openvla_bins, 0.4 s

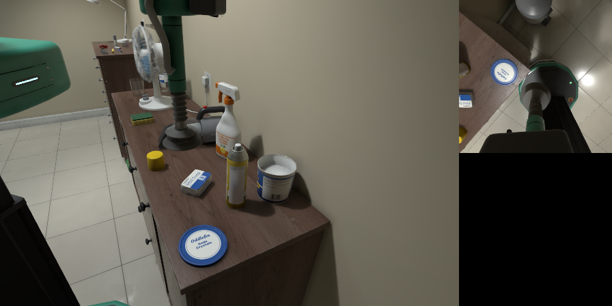R -54 -14 288, -2 86 51, -30 49 -82, 40. Camera 497, 2 -86 -52

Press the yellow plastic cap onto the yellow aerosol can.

123 127 143 128 128 128 255
